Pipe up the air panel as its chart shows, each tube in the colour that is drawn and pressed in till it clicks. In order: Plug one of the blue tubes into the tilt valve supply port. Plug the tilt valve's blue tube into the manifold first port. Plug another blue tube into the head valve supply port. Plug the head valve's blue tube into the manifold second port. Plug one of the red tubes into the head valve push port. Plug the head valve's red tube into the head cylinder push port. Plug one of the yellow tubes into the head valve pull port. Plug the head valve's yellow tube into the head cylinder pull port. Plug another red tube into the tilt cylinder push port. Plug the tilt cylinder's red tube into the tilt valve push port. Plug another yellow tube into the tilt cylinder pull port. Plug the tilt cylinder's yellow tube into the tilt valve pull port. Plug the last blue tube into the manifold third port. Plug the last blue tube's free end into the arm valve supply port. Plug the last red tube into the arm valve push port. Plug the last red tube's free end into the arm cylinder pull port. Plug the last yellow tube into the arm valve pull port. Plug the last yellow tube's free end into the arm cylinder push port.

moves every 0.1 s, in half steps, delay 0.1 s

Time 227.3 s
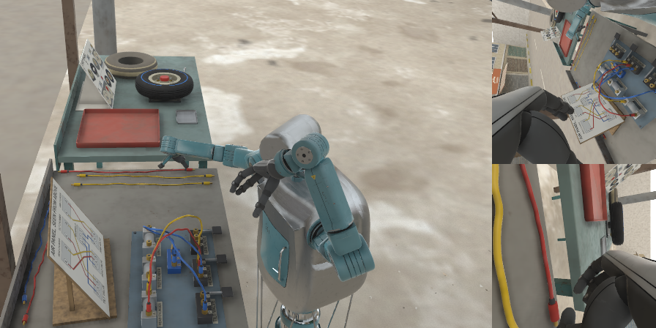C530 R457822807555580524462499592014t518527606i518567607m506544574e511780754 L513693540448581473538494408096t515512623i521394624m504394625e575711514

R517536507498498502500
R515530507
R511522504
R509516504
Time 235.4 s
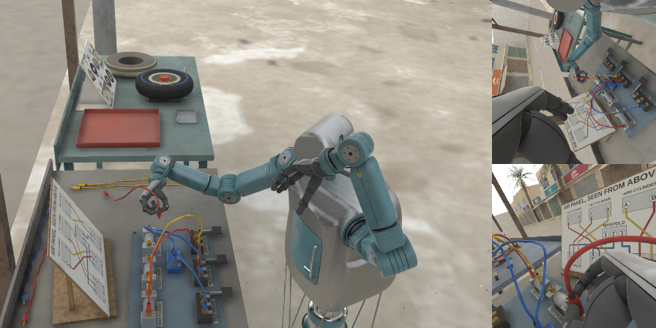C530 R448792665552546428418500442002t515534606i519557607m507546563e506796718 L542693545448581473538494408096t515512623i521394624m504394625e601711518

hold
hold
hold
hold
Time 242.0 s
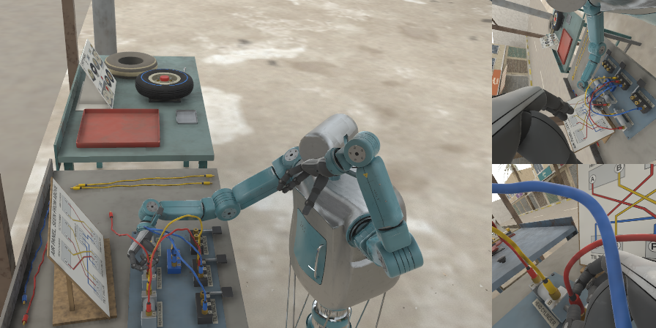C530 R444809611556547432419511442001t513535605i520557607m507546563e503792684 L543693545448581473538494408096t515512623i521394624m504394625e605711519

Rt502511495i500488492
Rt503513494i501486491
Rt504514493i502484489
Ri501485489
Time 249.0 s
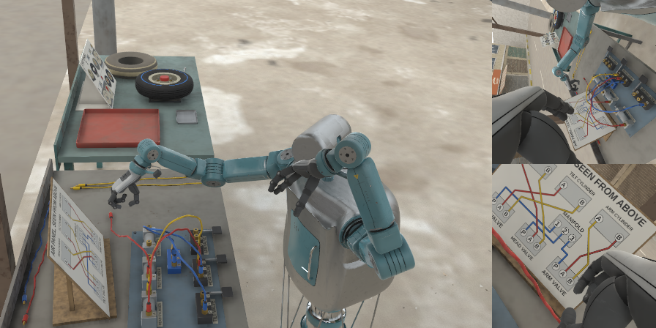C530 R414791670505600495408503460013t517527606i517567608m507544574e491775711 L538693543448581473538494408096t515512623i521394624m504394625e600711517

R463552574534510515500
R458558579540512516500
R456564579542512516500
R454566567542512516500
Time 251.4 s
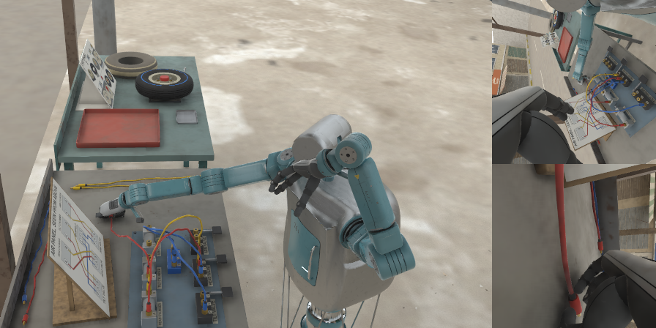C530 R392831712487580559402500479013t517527606i518566607m507544574e491780704 L538693543448581473538494408096t515512623i521394624m504394625e600711516

Rt501502501i500498501
Rt501504501i500496501
hold
Rt501504500i501496500
Ri501495500
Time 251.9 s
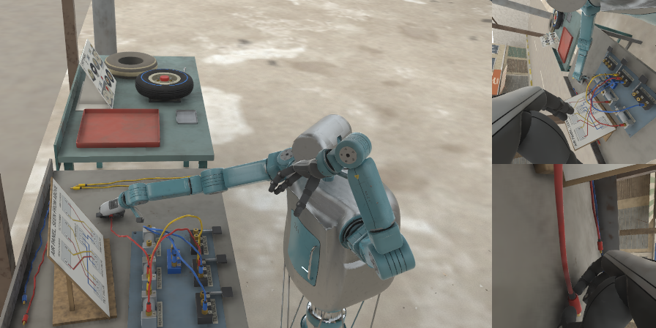C530 R392831712487580559402500479008t517530606i518563607m507544574e491780704 L538693543448581473538494408096t515512623i521394624m504394625e600711516

hold
Rt500502500i500496501
Rt500503500i500496501
Rt500501499i500498499
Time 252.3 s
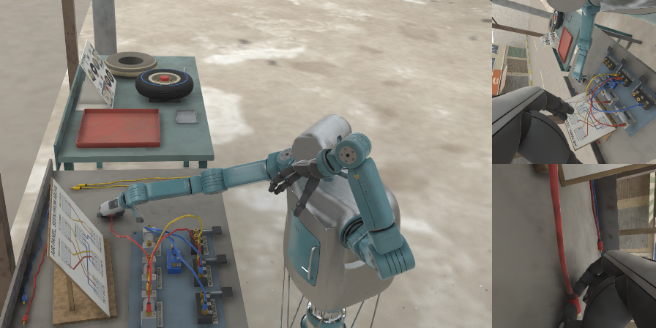C530 R392831712487580559402500479004t517532606i518559607m507544574e491780704 L538693543448581473538494408096t515512623i521394624m504394625e600711516

Rt501507496i501492496m500500498
Rt502514492i503487491m500500497
Rt502515492i503486491m500500497
Rt502516492i503484491m500500497
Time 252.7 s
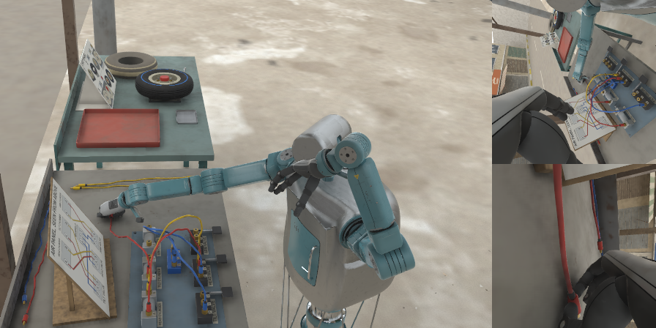C530 R392831712487580559402500480002t517534605i518559607m507544572e491780704 L538693543448581473538494408096t515512623i521394624m504394625e600711517

Rm500500497
Rm500500497
Rt502516491m500500497
hold
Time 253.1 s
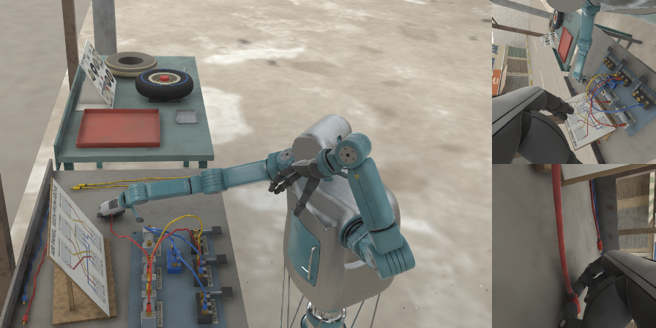C530 R392831712487580559402499480002t518534606i519558607m507544568e491780704 L538693543448581473538494408096t515512623i521394624m504394625e600711517

R502506500498500498500m500500497
R503486496493500497500
R504462489485500495500m500500497
R505434476476500495500t502514492i502485491m500501498
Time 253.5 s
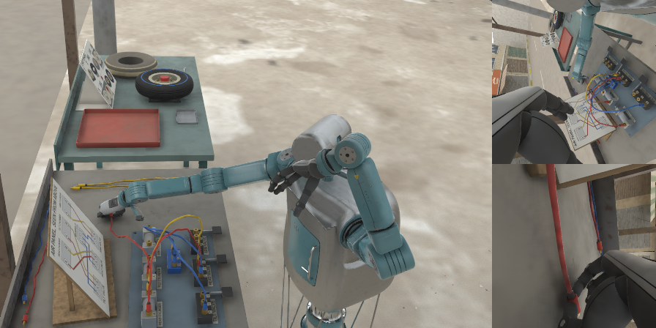C530 R392829712488582556402500480002t518534606i520558608m507544565e491780705 L538693543448581473538494408096t515512623i521394624m504394625e600711516

R507420463471500494500t501510495i501489494m500501498
R511418453467502492500t501507496i501491495m500501498
R513422445465502491500t501509495i502490494
R514426440465500491500t501511494i502488493
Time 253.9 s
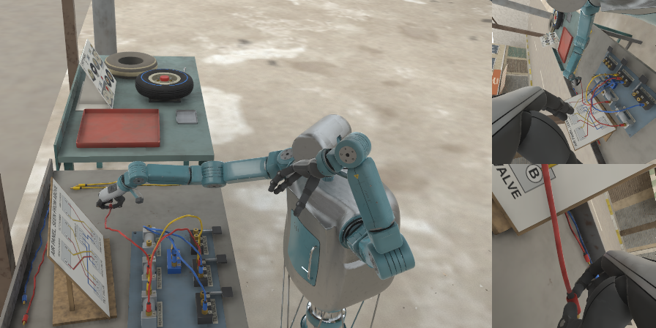C530 R394813702493593537402500480002t518534606i519558608m507545562e490776709 L538693543448581473538494408096t515512623i521394624m504394625e600711517

R515430436465500493500t501513493i502487492m500500501
R515434434465500493500t500509495i501490494m500500501
R515438434465500493500t500507497i500492496e489474492
R518440438465500491500t501506497e495478493
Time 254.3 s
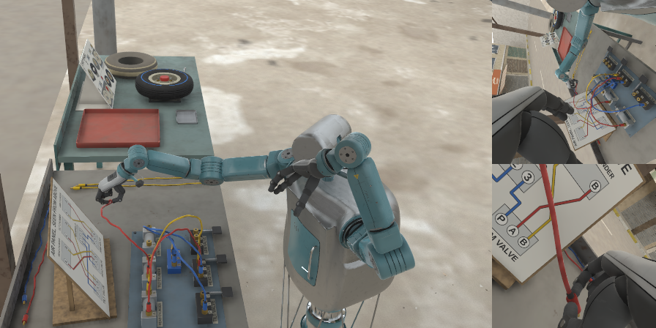C530 R398797686498600508402500480002t518534606i518558608m507545563e488769707 L538693543448581473538494408096t515512623i521394624m504394625e600711517

R523442445465500491500t501507496i502492495
R526444452463500493500t501507497
R526448458463500493500
R529450465465500493500
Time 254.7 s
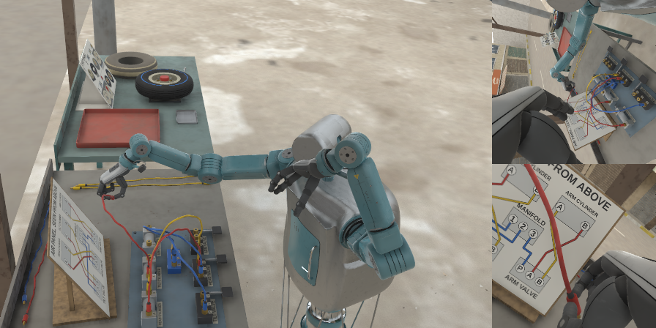C530 R403786675503599485402500480002t518534606i519558608m507545563e488768706 L538693543448581473538494408096t515512623i521394624m504394625e600711517

R534450470465500491500
R537452477465500491500
R538454481465500493500t500508496i501491495
R540456485465500493500t501510495i502489494
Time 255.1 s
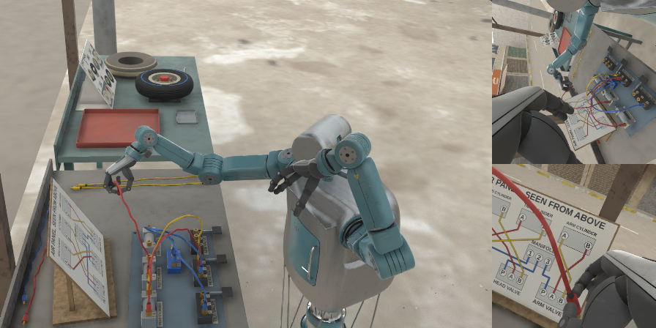C530 R411774668509590457402500480003t518534606i519558608m507545563e489771709 L538693543448581473538494408096t515512623i521394624m504394625e600711516

R539458489465500491500t500512494i502488492
R538462493467500492500t501514493i502486491
R536466495471500494500t501515492i501485490
R531474498476500495500t501511494i500488492
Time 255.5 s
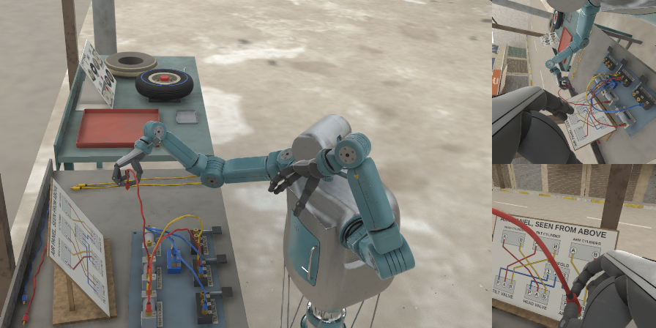C530 R419766665512578439402500481002t518534606i521558608m507545563e490774711 L538693543448581473538494408096t515512623i521394624m504394625e600711516

R525480499482498497500t501509496i500490494m500500499
R514488501490498498500t501507497i498492495
R504496501496500497500t502505498i495494495
Rt503506498
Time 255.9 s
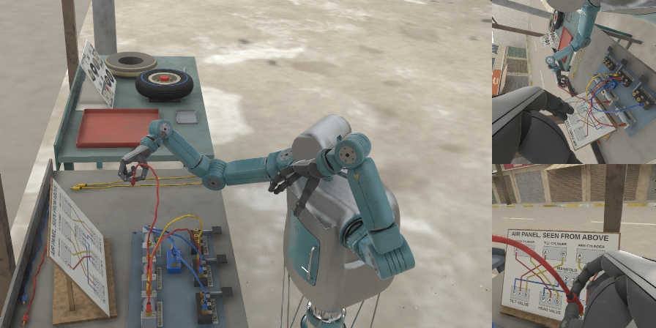C530 R423762665514571431402500480002t517535606i520558608m507545562e492778712 L538693543448581473538494408096t515512623i521394624m504394625e600711516

Ri501492495m500500501
hold
hold
hold
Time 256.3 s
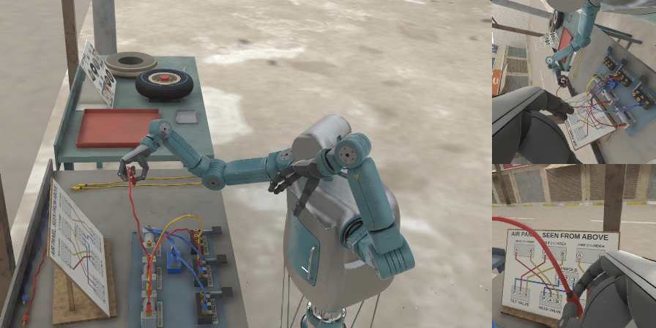C530 R423762665515571431402501480002t519534606i518558607m507545563e492777712 L538693543448581473538494408096t515512623i521394624m504394625e600711516

hold
hold
hold
hold
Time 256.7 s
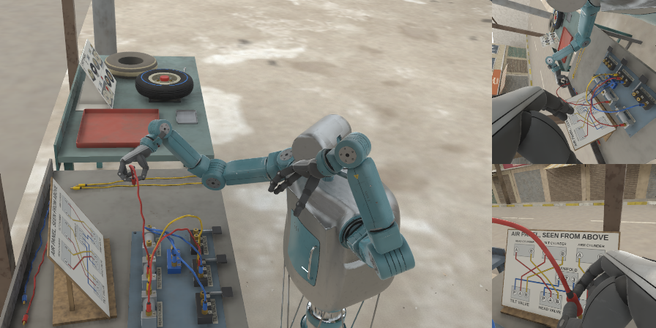C530 R423762665515571431402501480002t519534606i518558607m507545563e492777712 L538693543448581473538494408096t515512623i521394624m504394625e600711516

hold
hold
hold
B500504497
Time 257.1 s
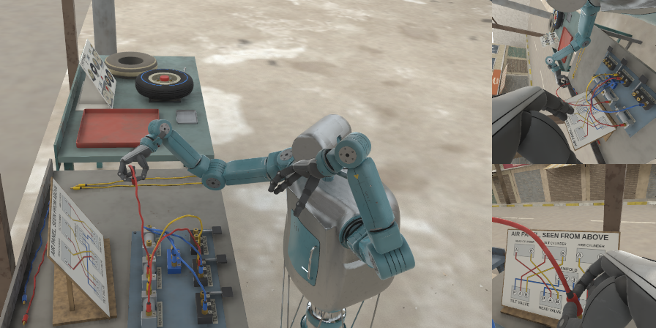C530 R423762665515571431402501480002t519534606i518558607m507545563e492777712 L538693543448581473538494408096t515512623i521394624m504394625e600711516

B500513489
B500524480
B500534472
B501543464
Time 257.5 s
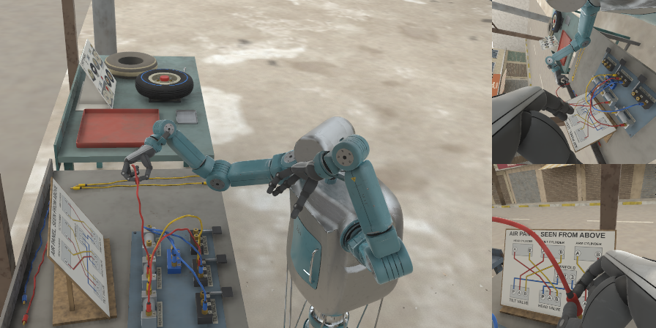C530 R427762666512571430401501485002t519534606i518557607m507545563e496777711 L536693539447581475534493406096t515512623i521394624m504394625e598711512

B501550458
B502556453
Rt499506497 B502561449
B503564446
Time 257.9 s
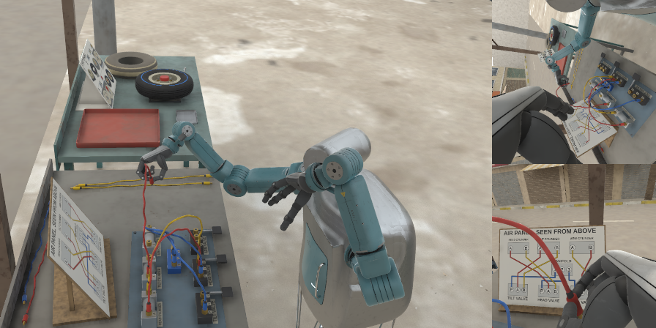C530 R439762668502571429400501498002t519534606i519557607m507545563e513777703 L530693527444581483521494402096t515512623i521394624m504394625e588711493

B503565446
B502564447
B502561448
R500500500 B502556452
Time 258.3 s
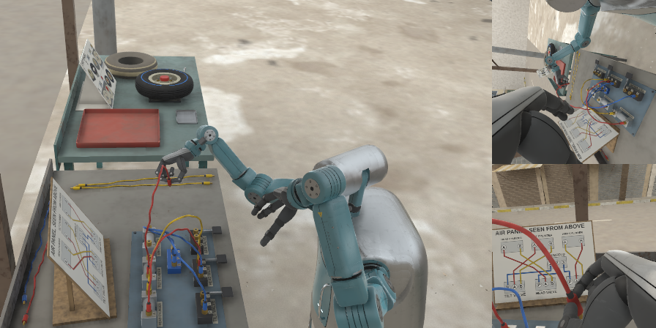C530 R455762666490571430401501515002t518534606i518558607m507545563e533777689 L521693513442581493504494400096t515512623i521394624m504394625e572711469

B502551457
B501544463
B501535470
B500525478
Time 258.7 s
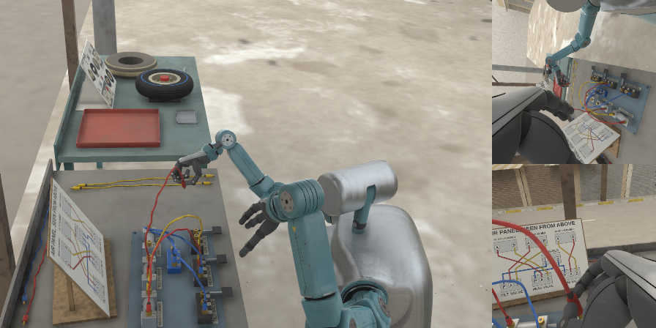C530 R466762664481571432404501528002t518534606i518558607m507545563e548778676 L512693503442581500491494401096t515512623i521394624m504394625e556711453

B500515487
B500506495
hold
hold
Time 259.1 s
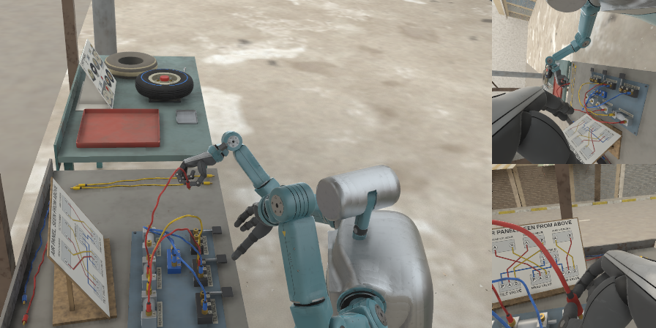C530 R469762664479571433405501531002t518534606i518558607m507545563e552777671 L509693501442581502488494401096t515512623i521394624m504394625e550711448

hold
hold
hold
R516496481498502502500
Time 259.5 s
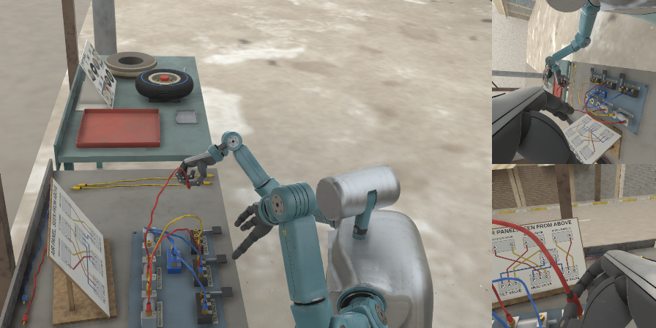C530 R469762664479571433405501531002t518534606i518558607m507545563e552777672 L509693502442581502488494401096t515512623i521394624m504394625e550711448

R532492459495504503500
R548488440491506502500
R557486426489508504500t500508496i502491494
R561488416489510504500t500510495i502489493
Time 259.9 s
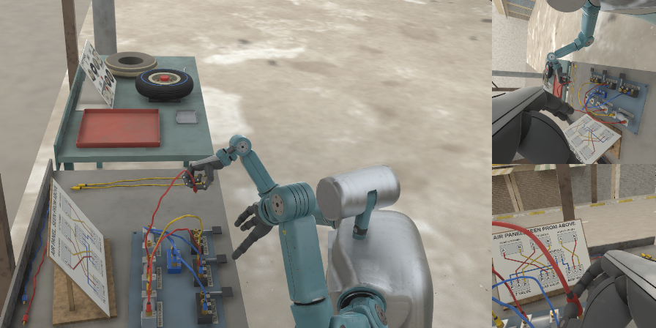C530 R476760654475567431406500535002t518534606i518558607m507545563e555783671 L509693502442581502488494401096t515512623i521394624m504394625e550711448

R560492412489508504500t501512494i503488492
R555496407489508504500t501513493i503486491
R551500404489508504500t501515492i503485490
R545508403491508502500t502516491i504484489
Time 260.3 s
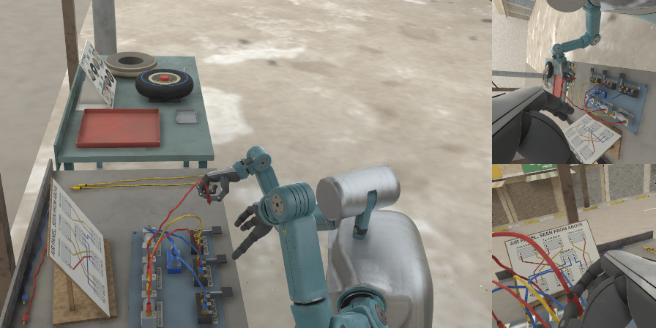C530 R488758635467561428409499542002t518534606i519557607m507545563e559793667 L509693502442581502488494401096t515512623i521394624m504394625e550711448

R536516401493508503500e497536455
R524526399493508503500t501514493i502486491e494536448
R514536399496508501500t500509496i502489494m500500499e496536446
R505544403496508501500t500505498i501493496
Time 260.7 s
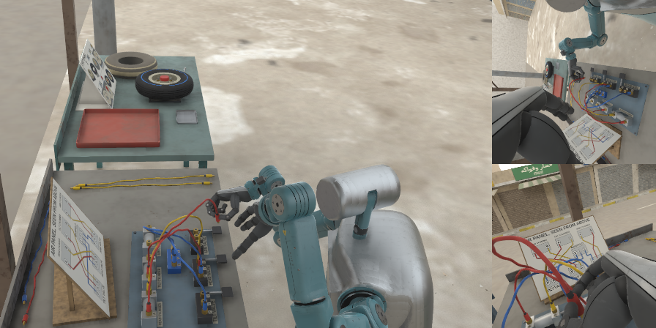C530 R495762614460556428412500548002t518535606i519557607m507545563e559801658 L509693502442581502488494401096t515512623i521394624m504394625e550711448

R500554408498506502500
R494566417498506502500
R488574426
R482586444498502500500
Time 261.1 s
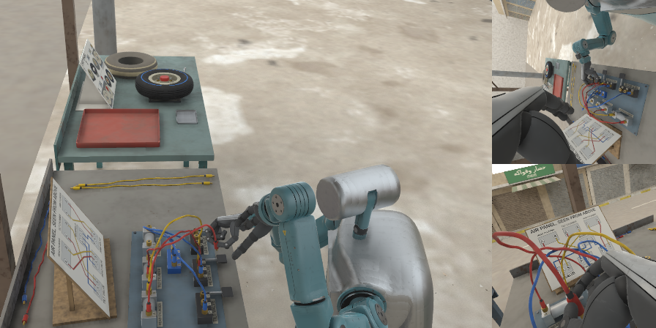C530 R494775595456555429415500552002t517534606i518558607m507545562e562810646 L509693501442581502488494401096t515512623i521394624m504394625e550711448

R477594459500502500500e559538481
R477596473t501508496i502491494m500500501e558532493
R479594482t501510495i502489493e556524497
R486586489t501511494i502488492e551520498
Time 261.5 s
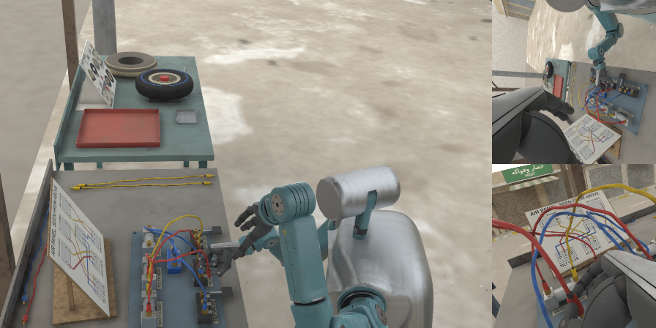C530 R489797586456555429415500553002t517534606i518557607m507545562e576819641 L509693502442581502488494401096t515512623i521394624m504394625e550711448

R491572494t501513494i503486491e543514500
R494556497t501512495i501487492e533510500
R496542499t502507497i496492495m500500499e524506501
R498524500t503505498i499493495e514504501
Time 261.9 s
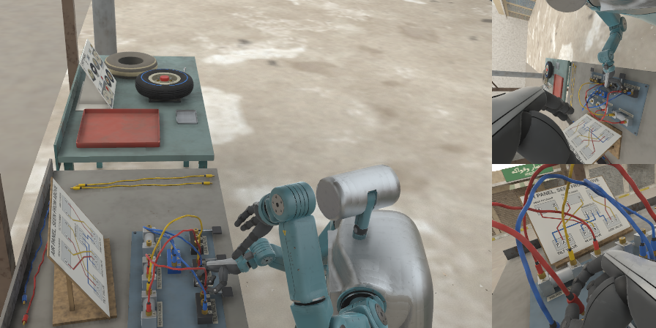C530 R488808585456555429415500553001t516535606i520557607m507545563e582821641 L509693502442581502488494401096t515512623i521394624m504394625e550711448

Re504502501
hold
hold
hold
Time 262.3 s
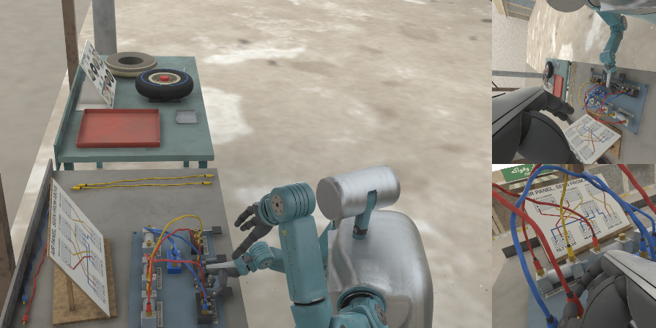C530 R488810585455555429415500553002t518534606i518558607m507545562e584821641 L509693502442581502488494401096t515512623i521394624m504394625e550711448

hold
hold
hold
hold
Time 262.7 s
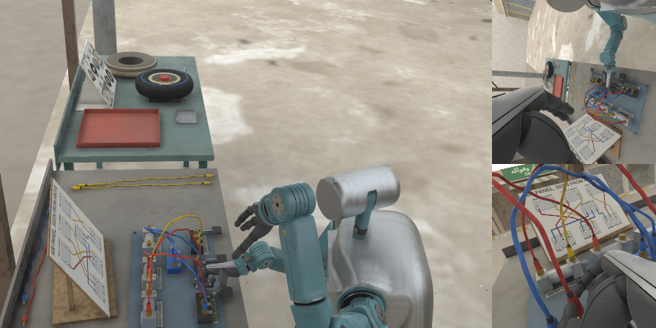C530 R488810585455555429415500553002t518534606i519557607m507545562e584821641 L509693502442581502488494401096t515512623i521394624m504394625e550711448

hold
hold
hold
hold
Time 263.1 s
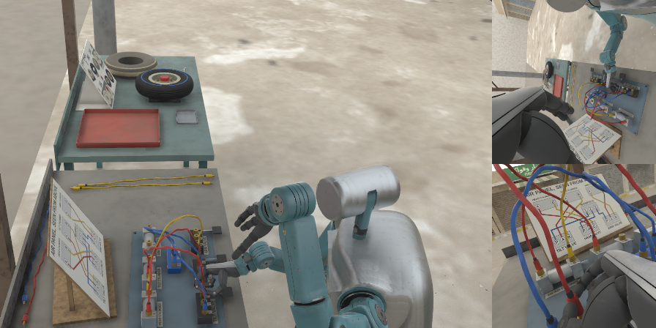C530 R488810585455555429415500553002t518534606i519557607m507545562e584821641 L509693502442581502488494401096t515512623i521394624m504394625e550711448

hold
hold
hold
hold
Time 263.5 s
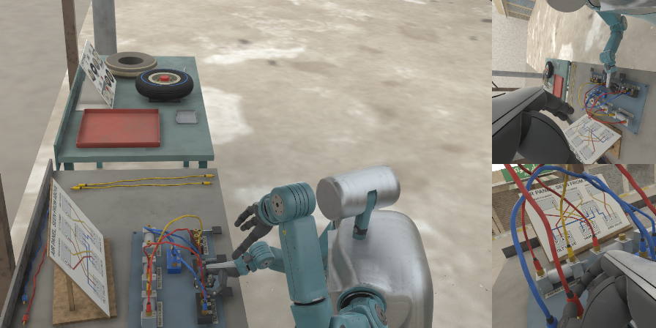C530 R488810585455555429415500553002t518534606i519557607m507545562e584821641 L509693502442581502488494401096t515512623i521394624m504394625e550711448

hold
hold
hold
hold
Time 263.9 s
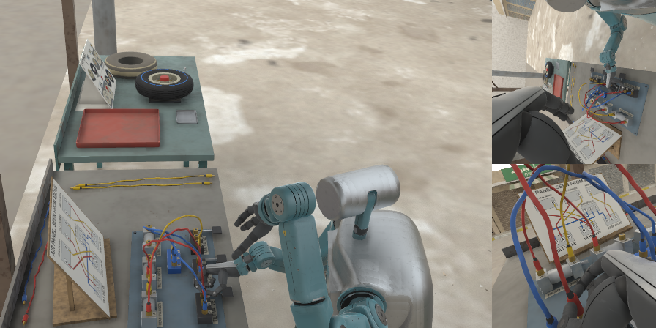C530 R488810585455555429415500553002t518534606i519557607m507545562e584821641 L509693502442581502488494401096t515512623i521394624m504394625e550711448

hold
hold
hold
hold
